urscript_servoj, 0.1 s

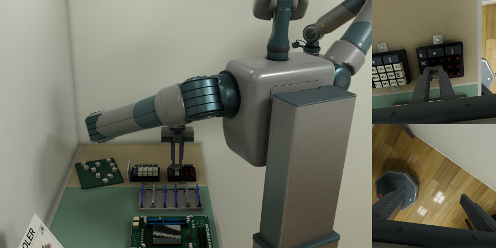R joints -7 134 -12 129 -61 50 -153, 393 -457 322, 0 0 -100, 0 -100 0, 128. L joints 62 30 -84 112 64 -91 57, 501 93 54, 0 0 -100, -41 -91 0, 18. Torso joints 824. Base. Camera -914 805 889, 82 -43 -38, -46 -89 2
servoj([-0.1231, 2.3396, -0.2036, 2.2587, -1.0726, 0.8714, -2.6717]) # right
rq_move(0) # right
servoj([1.0763, 0.5161, -1.4608, 1.9564, 1.1157, -1.5955, 0.9882]) # left
rq_move(220) # left
set_torso([0.824])
set_base([0.000, 0.000, 0.0000])

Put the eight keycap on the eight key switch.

servoj([1.0736, 0.5181, -1.4738, 1.9501, 1.1080, -1.5806, 0.9862]) # left
rq_move(225) # left
set_base([0.000, 0.000, -0.0001])
